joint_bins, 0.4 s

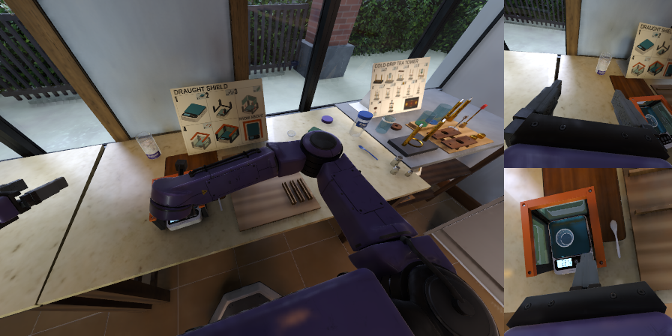R joints 93 7 88 106 28 110 61, 442 90 113, 49 3 -87, 6 -100 -1, 0. L joints 154 -1 -46 122 130 -74 70, 523 442 230, 89 -19 -42, -21 -98 1, 94. Torso joints 637. Base. Head -16 49. Camera 124 -21 590, 63 -18 -75, -28 -96 0

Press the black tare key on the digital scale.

112 126 116 116 116 110 134 1 128 128 128 128 128 128 128 255 128 128 128 128 128 128
